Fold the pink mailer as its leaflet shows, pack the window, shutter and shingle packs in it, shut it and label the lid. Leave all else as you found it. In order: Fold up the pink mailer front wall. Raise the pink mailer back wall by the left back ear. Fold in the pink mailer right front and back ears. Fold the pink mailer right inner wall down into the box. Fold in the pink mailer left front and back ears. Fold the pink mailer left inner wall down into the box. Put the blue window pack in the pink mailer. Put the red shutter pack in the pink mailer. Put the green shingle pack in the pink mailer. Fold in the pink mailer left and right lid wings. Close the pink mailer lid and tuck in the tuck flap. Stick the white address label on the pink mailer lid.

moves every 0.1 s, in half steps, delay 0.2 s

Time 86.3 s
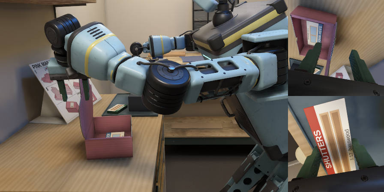C514 R485599680500600500479500402056e562539676 L445560480499593538400501497054e508541426

hold
hold
R489500449500480500500
R477498398500460500500
R471496375500452500500
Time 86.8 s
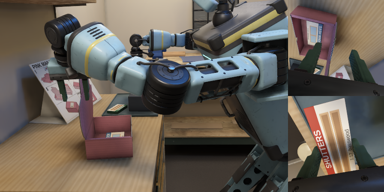C514 R485591679501600500480500402056e562538676 L445560480499593538400501497054e508541426

R474496377500452500500
R474496379500452500500
R476498378498452501500
R476498376498452501500e432486477
R474496379500452500500
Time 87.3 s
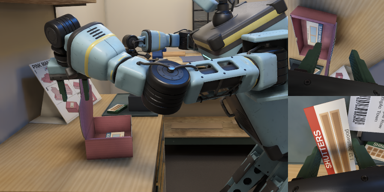C514 R479590649500600500520500402056e552538674 L445560480499593538400501497054e508541426

R472494379500452500500
R474498379498452501500
R474498379498452501500
R474498379500452500500
R476496376500454500500e421490434
